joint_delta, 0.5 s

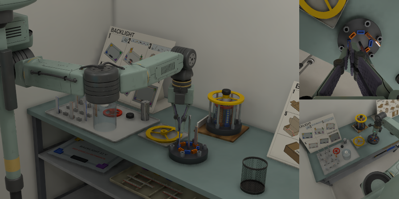R joints 89 93 -90 95 -87 89 -26, 629 -356 108, 0 -1 -100, 53 -85 1, 3. Torso joints 589. Camera -604 -1301 827, 70 61 -37, 67 -75 2

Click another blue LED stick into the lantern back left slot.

R502529530522533525522515
